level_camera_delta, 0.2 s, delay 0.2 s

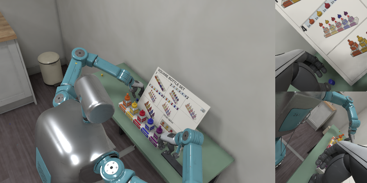R 189 940 653, 0 100 0, -61 -1 79, 21, tips 15 29 124, 24 65 125, 7 65 126. L 61 1041 1143, 0 100 0, -81 0 -59, 24, tips 15 -28 124, 24 -66 125, 6 -67 125. Base. Camera 1092, 4 66 75, 100 -6 0

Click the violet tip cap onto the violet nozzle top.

R500500500500500500501t500501500i500500500m500500500 L501532500500500500501t500500500i500500500m500499500 B500500500
